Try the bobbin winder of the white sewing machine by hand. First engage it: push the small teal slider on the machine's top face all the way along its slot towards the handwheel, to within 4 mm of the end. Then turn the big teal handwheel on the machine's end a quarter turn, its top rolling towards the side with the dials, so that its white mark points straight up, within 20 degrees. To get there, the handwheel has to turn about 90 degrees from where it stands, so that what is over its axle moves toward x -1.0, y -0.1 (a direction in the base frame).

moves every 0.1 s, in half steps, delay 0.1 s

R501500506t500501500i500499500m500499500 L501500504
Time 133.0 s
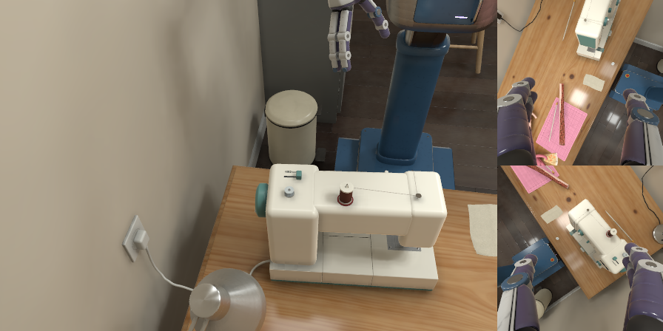C549 R544638438528590467431494428126t500425646i512574647m488574647e548577542 L645638414464590476483519597126t500575645i512426647m488426647e685576513

R495504497498498502500t500512500i500488500m500488500
R487518488497494507500
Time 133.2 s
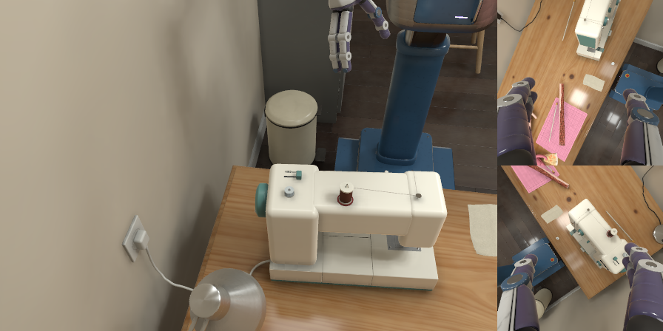C549 R544638438528590467431494428126t500426646i512572647m488572647e548577542 L645638414464590476483519597126t500575645i512426647m488426647e685576513

R476538474497488513500t500510499i500490499m500490499
R468552464496482519500t500507499i500497499m500497499
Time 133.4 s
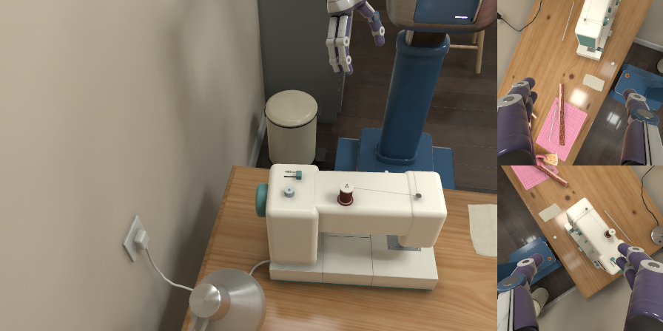C549 R542640436526591467434492426109t500436646i512562647m488562647e548578540 L645638414464590476483519597126t500575645i512426647m488426647e685576513

R461568453495478524500i500496500m500496500
R456574446496476528500t500502502i500494501m500494501
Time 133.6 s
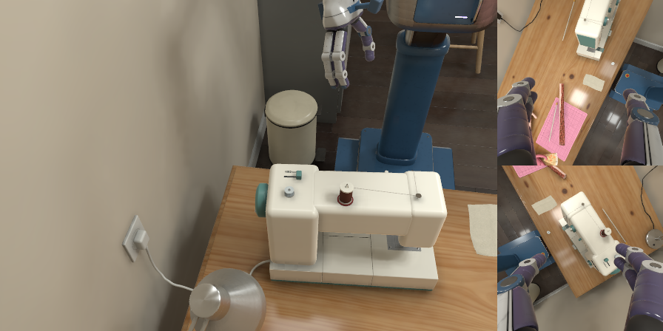C549 R537648429520592467442484420102t500441645i512560647m488560647e547581532 L645638414464590476483519597126t500575645i512426647m488426647e685576513

R453580445494474528500t500499500i500498500m500498500
R451582443494472530500t500503501i500496501m500496501
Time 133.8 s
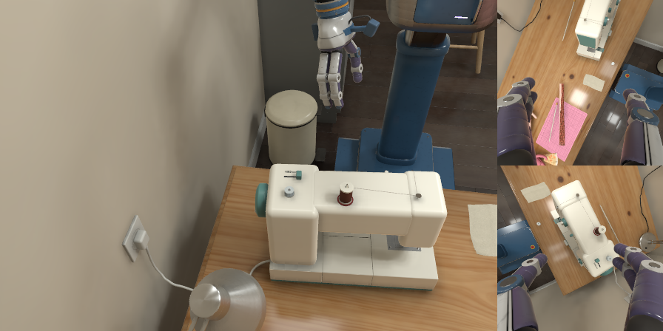C549 R532657423514593467452478415099t500441646i512556647m488556647e545584525 L645638414464590476483519597126t500575645i512426647m488426647e685576513

R451582445494472530500t500515501i500488501m500488501
R451582443492472530500t500503500i500497500m500497500
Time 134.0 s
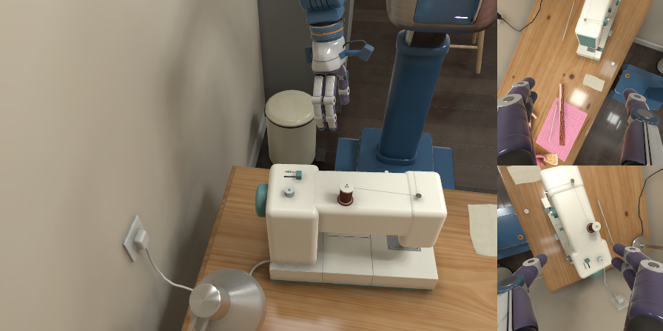C549 R528663418510594467461474412096t500443646i512555647m488555647e545586521 L645638414464590476483519597126t500575645i512426647m488426647e685576513

R454576448492474528500t500496499i500504499m500504499
R459568453493478526500i500508499m500508499
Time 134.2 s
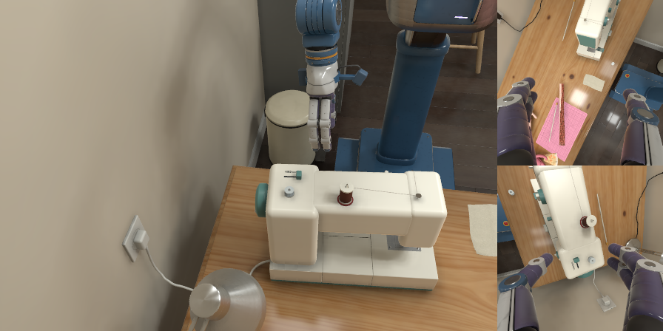C549 R522674411503594466475467409089t500446647i512552647m488552647e543593511 L645638414464590476483519597126t500575645i512426647m488426647e685576513

R468554464494482522500
R477538476495488515500
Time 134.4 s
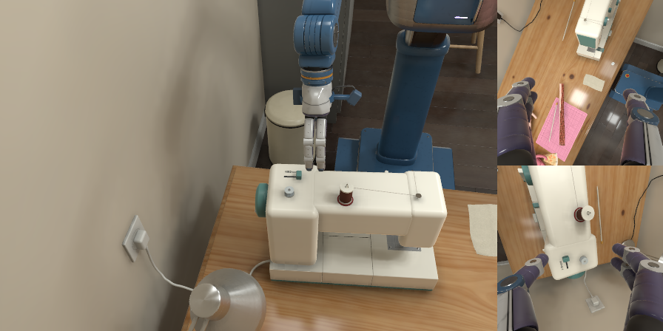C549 R518680406498593464484465408098t500442646i512557647m488557647e542598506 L645638414464590476483519597126t500575645i512426647m488426647e685576513

R485520489496492509500
hold
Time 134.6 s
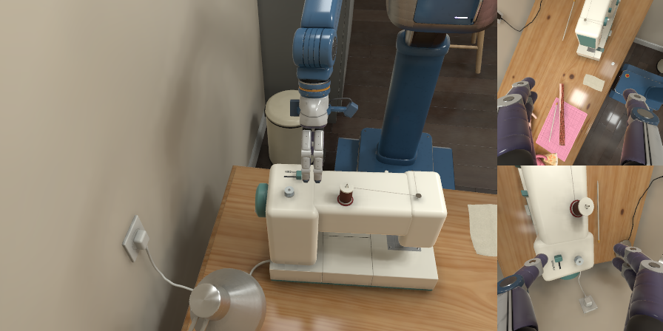C549 R517683404496593463489463408098t500442646i512557647m488557647e542600504 L645638414464590476483519597126t500575645i512426647m488426647e685576513

hold
hold
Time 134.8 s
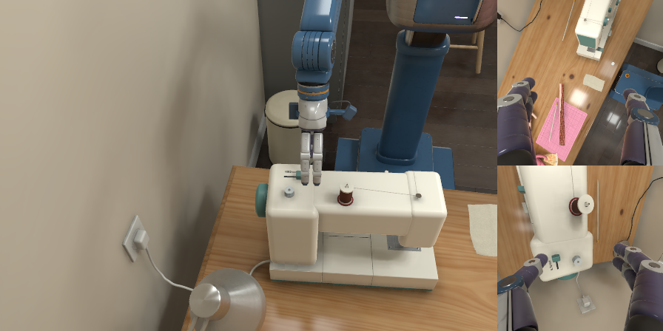C549 R516683404496593463489463408098t500442646i512557647m488557647e542600504 L645638414464590476483519597126t500575645i512426647m488426647e685576513

R501498506
hold
R502498508
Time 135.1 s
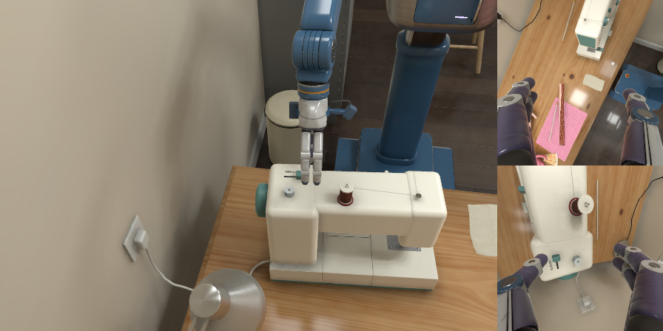C549 R517683404496593463489462408098t500442646i512557647m488557647e542600504 L645638414464590476483519597126t500575645i512426647m488426647e685576513

hold
hold
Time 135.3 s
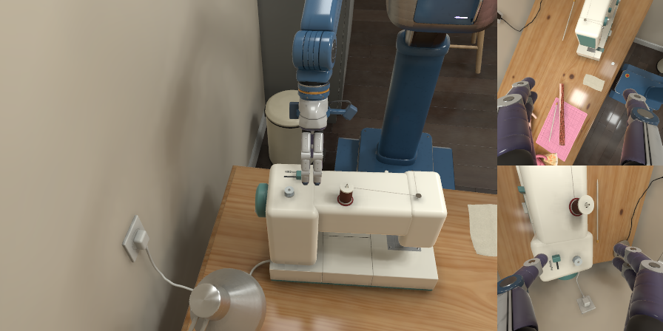C549 R517683404496593463489463408098t500442646i512557647m488557647e542600504 L645638414464590476483519597126t500575645i512426647m488426647e685576513

hold
hold
R499508496
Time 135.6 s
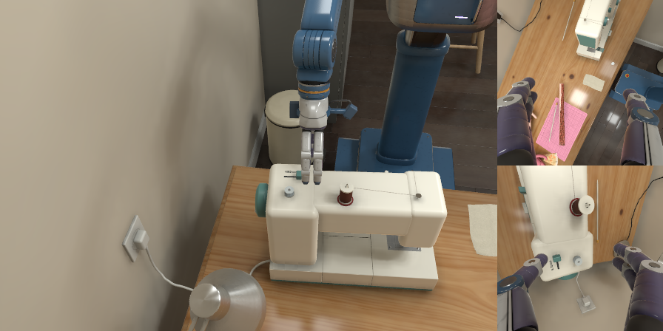C549 R517683404496593463489462408098t500442646i512557647m488557647e542600505 L645638414464590476483519597126t500575645i512426647m488426647e685576513

R497520488
R497532484
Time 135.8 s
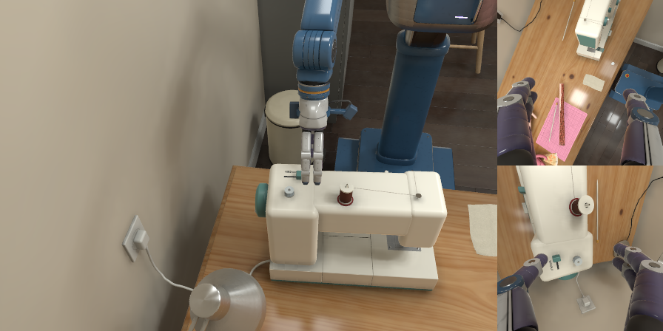C549 R517684403496593463489463408098t500442646i512557647m488557647e542601503 L645638414464590476483519597126t500575645i512426647m488426647e685576513

R494540483
R489536488
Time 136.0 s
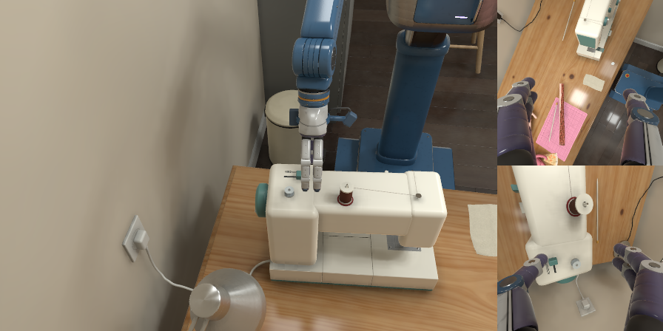C549 R516687401496593463489463408099t500442646i512557647m488557647e542603501 L645638414464590476483519597126t500575645i512426647m488426647e685576513

R485524495
R480510504
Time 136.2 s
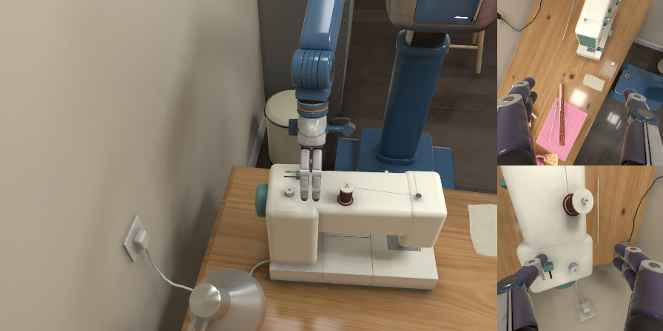C549 R515692399496593463489463408099t500442646i512557647m488557647e540607498 L645638414464590476483519597126t500575645i512426647m488426647e685576513

R479504509500502502500
R475498509
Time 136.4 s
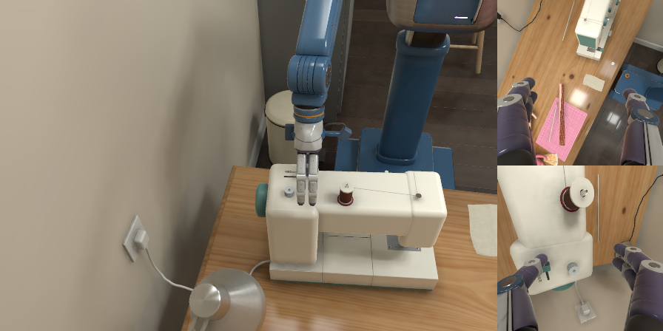C549 R513693399496593463489463408099t500442646i512557647m488557647e539608498 L645638414464590476483519597126t500575645i512426647m488426647e685576513

R473498510
R473498510
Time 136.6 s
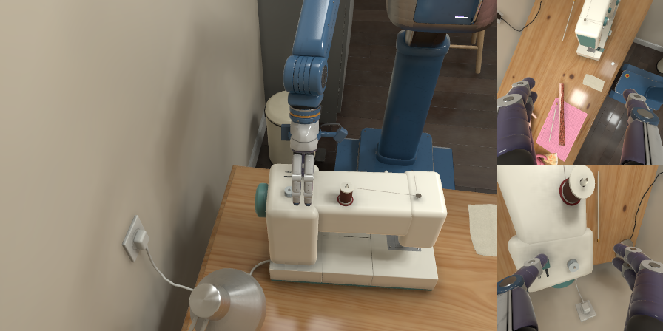C549 R511693399495593463489463408099t500442646i512557647m488557647e539609498 L645638414464590476483519597126t500575645i512426647m488426647e685576513

R476498511
R482498510
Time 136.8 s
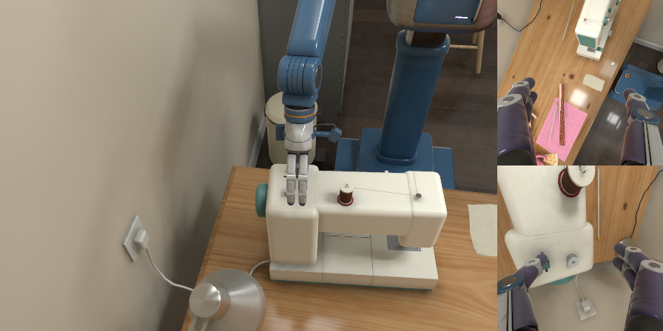C549 R508693399495593463489463408099t500442646i512557647m488557647e537609498 L645638414464590476483519597126t500575645i512426647m488426647e685576513

R488498509
R493496508
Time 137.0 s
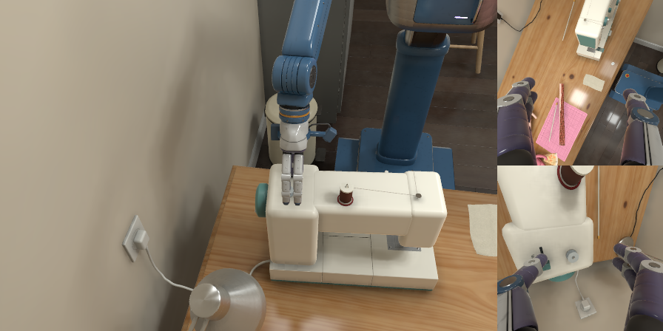C549 R506693400495593463489463408099t500441646i512557647m488557647e536610498 L645638414464590476483519597126t500575645i512426647m488426647e685576513

hold
hold
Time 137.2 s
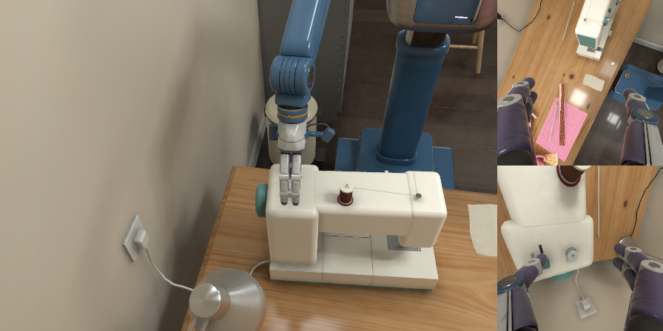C549 R506693400495593463488463408099t500441646i512557647m488557647e535610498 L645638414464590476483519597126t500575645i512426647m488426647e685576513

hold
R502484508
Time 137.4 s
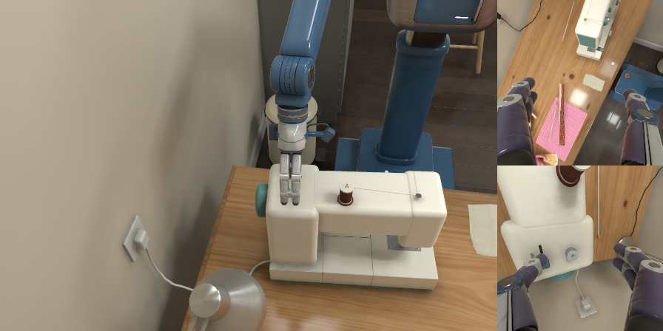C549 R506693400495593463488463408099t500441646i512557647m488557647e535610498 L645638414464590476483519597126t500575645i512426647m488426647e685576513

R502472510500500498500t500500499
R493464516498500492500
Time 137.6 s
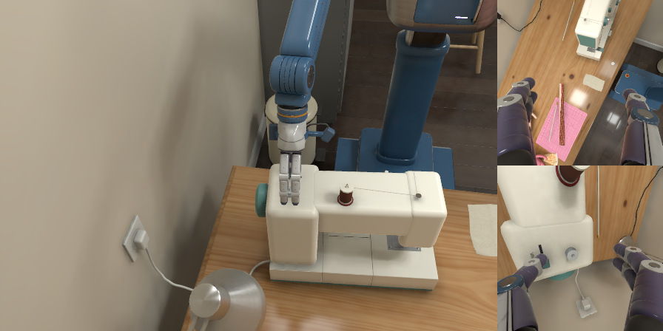C549 R506691399495593463488463408099t500441646i512557647m488557647e536609499 L645638414464590476483519597126t500575645i512426647m488426647e685576513

R476468523499500484500
R451478539497500478500
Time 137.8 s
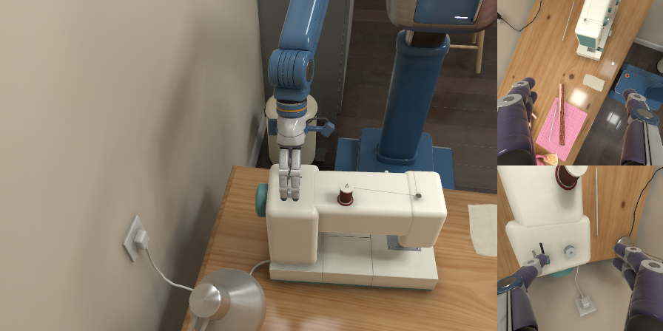C549 R505687400499593463487463408099t500441645i512557647m488557647e533609501 L645638414464590476483519597126t500575645i512426647m488426647e685576513

R431496552498500474500t500500501
R424520557498500474500
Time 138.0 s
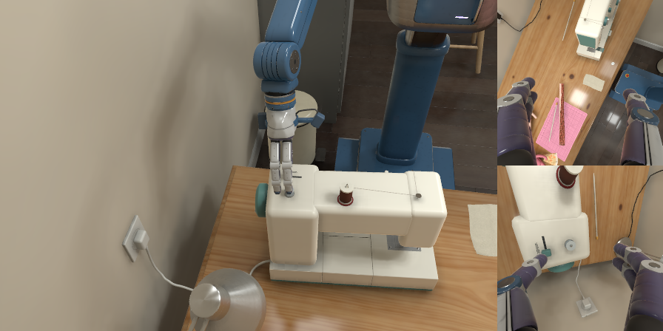C549 R500685404506592462484463409099t500441645i512557647m488557647e526610504 L645638414464590476483519597126t500575645i512426647m488426647e685576513

R428542556500500473500
R447568546501500475500
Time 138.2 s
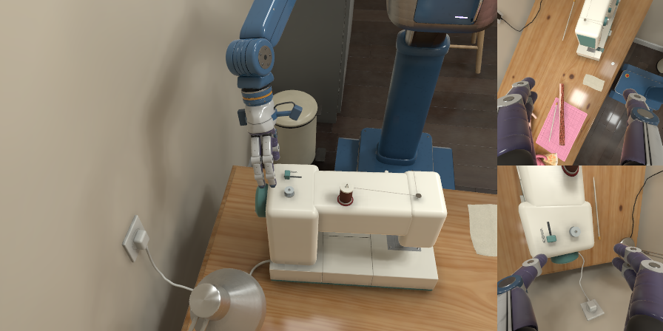C549 R492688408515591461481464409099t500441646i512557647m488557647e519615506 L645638414464590476483519597126t500575645i512426647m488426647e685576513

R467584536501500477500
R491596522500500482500
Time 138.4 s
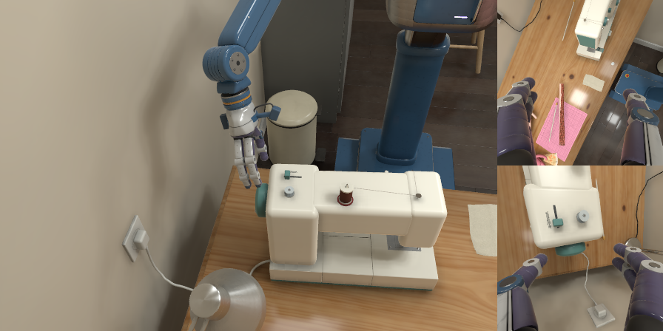C549 R487693411522589461479465409099t500441646i512557647m488557647e517619506 L645638414464590476483519597126t500575645i512426647m488426647e685576513

R506594511501500487500
R517580504
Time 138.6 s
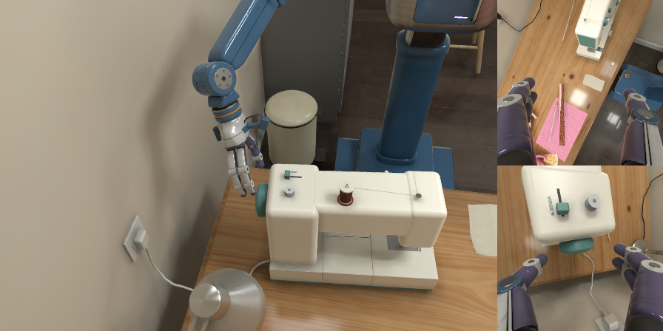C549 R485702412528588461477467409099t500441646i512557647m488557647e514627504 L645638414464590476483519597126t500575645i512426647m488426647e685576513

R523562503
R524544507
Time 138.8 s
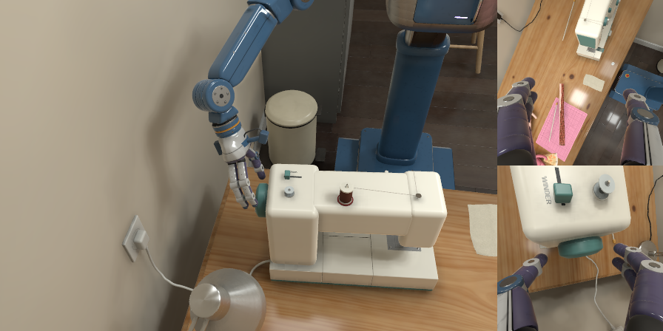C549 R486711411531587462476468408099t500441646i512557647m488557647e514634501 L645638414464590476483519597126t500575645i512426647m488426647e685576513

R521534512
R516520517
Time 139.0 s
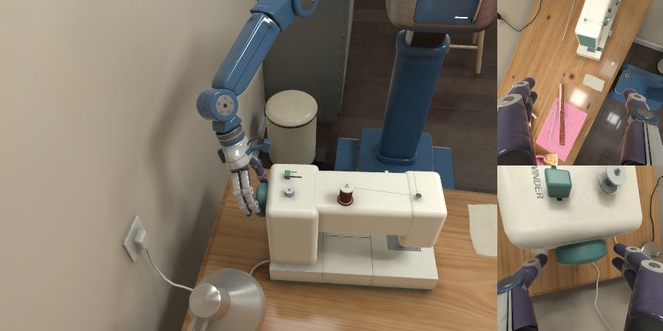C549 R487716409530587461477467409099t500441646i512557647m488557647e515637499 L645638414464590476483519597126t500575645i512426647m488426647e685576513

R515512521
hold
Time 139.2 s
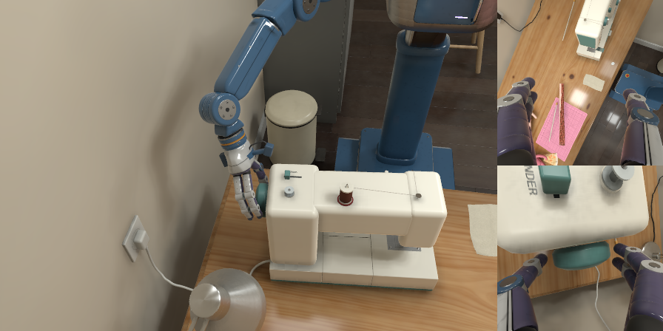C549 R487717408530587461477467409099t500441646i512557647m488557647e515638498 L645638414464590476483519597126t500575645i512426647m488426647e685576513

hold
hold
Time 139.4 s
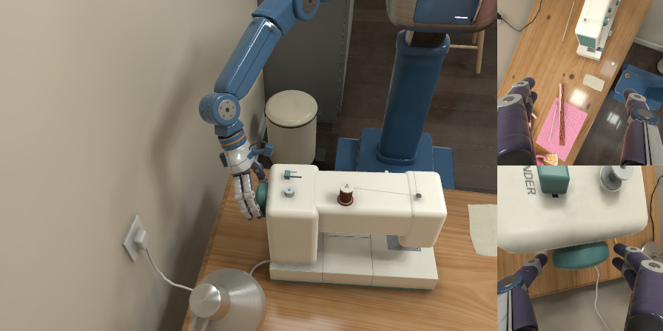C549 R487716408530587460477466409099t500441646i512557647m488557647e515637498 L645638414464590476483519597126t500575645i512426647m488426647e685576513

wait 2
R514510526
hold
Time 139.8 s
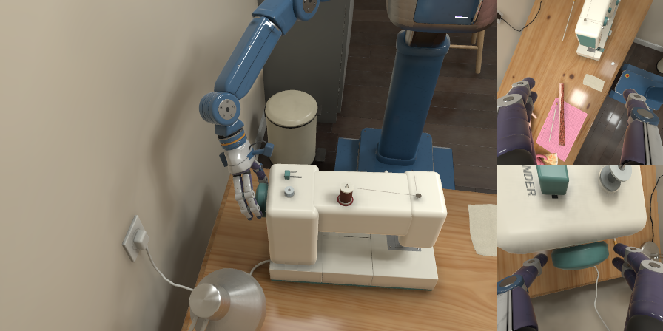C549 R487716408529587460477466409099t500441646i512557647m488557647e515637499 L645638414464590476483519597126t500575645i512426647m488426647e685576513

R514510526
hold
hold
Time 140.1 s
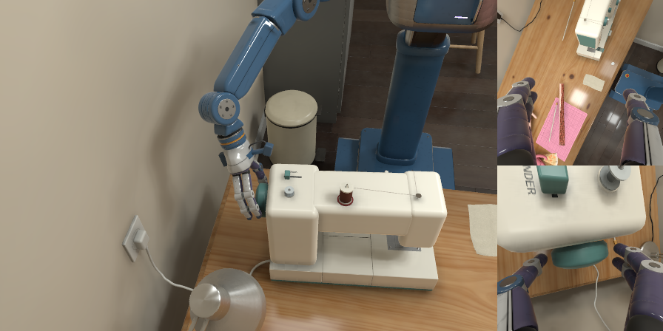C549 R487716408529587460477466409099t500441646i512557647m488557647e515637499 L645638414464590476483519597126t500575645i512426647m488426647e685576513

Rt500512500i500489500m500489500
hold
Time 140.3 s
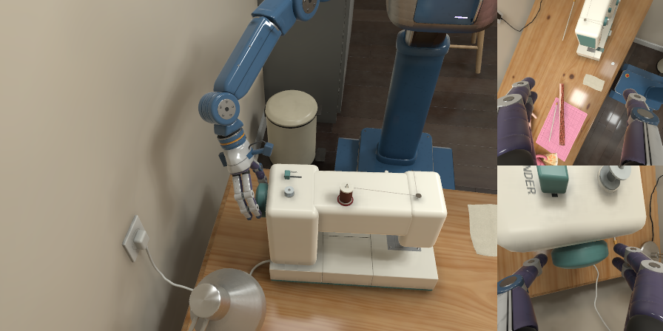C549 R487716408529587460477466409098t500442646i512557647m488557647e515638499 L645638414464590476483519597126t500575645i512426647m488426647e685576513

Ri500489500m500489500
Rt500505500i500490500m500490500
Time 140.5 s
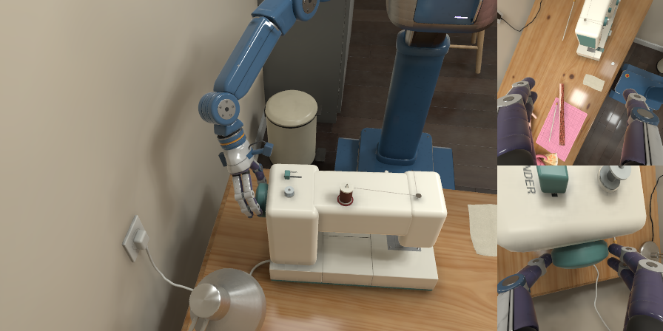C549 R487716408529587460477466409078t500452646i512547647m488547647e515638499 L645638414464590476483519597126t500575645i512426647m488426647e685576513

Rt500503500i500495500m500495500
Rt500498500i500501500m500495500
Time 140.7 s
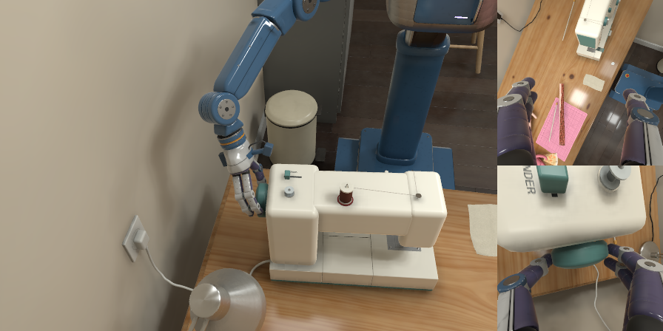C549 R487716408529587460476466409074t500453646i512546647m488543647e515638499 L645638414464590476483519597126t500575645i512426647m488426647e685576513

Rt500499500i500496500
Rt500512499i500487499m500489499
Rt500524497i500478498m500482497
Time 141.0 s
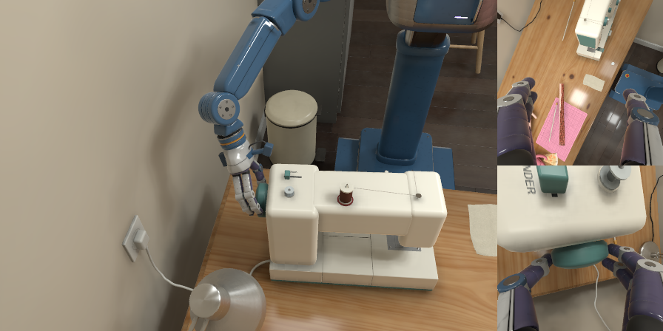C549 R487716408529587460476466409074t500452646i512546647m488541647e515638499 L645638414464590476483519597126t500575645i512426647m488426647e685576513

Rt500524496i500477497m500483497
R515510521500500498500t500528494i500471495m500483496
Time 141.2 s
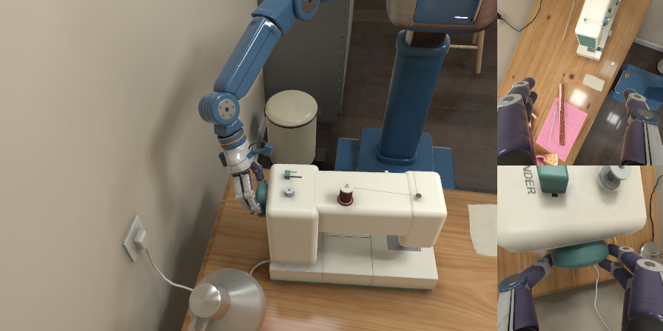C549 R487716408529587460477466409064t500456646i512545647m488528645e515638499 L645638414464590476483519597126t500575645i512426647m488426647e685576513

R512508518489502498500t500524496i500474497m500492499
R507504513476502501500t500519498i500478498m500500501
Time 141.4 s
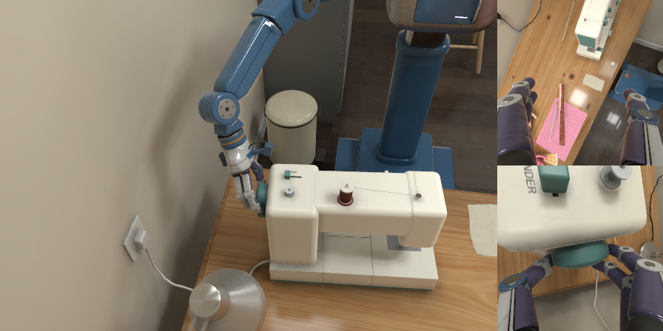C549 R487716408529586459477465409060t500455645i512544647m488521643e515636500 L645638414464590476483519597126t500575645i512426647m488426647e685577513

R504500511466502503500t500515498i500483498m500508502
R504500511462500506500t500511499i500486499m500511503
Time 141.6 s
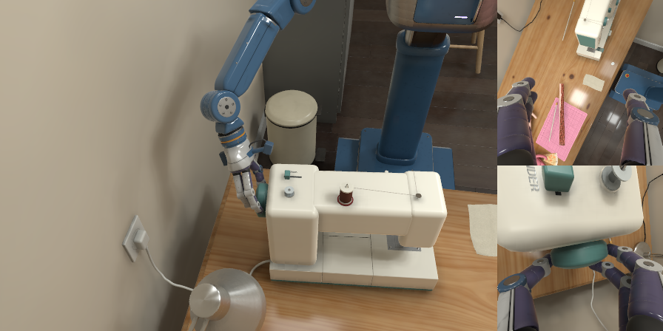C549 R487716408528582450477455414060t500454646i512544647m488520644e512631503 L645638414464590476483519597126t500575645i512426647m488426647e685576513

R502502510460500504500t500509499i500488499m500512502
R502500508460500504500t500507500i500488499
